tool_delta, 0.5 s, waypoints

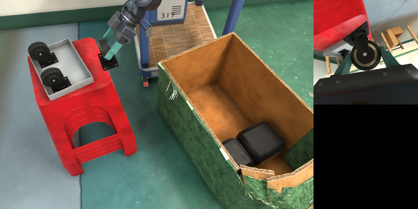R -163 649 637, -63 69 -36, 35 -16 -92, 73. Camera 1389, 1 84 54, 100 -2 0

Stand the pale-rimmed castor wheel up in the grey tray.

R423430576487494485490
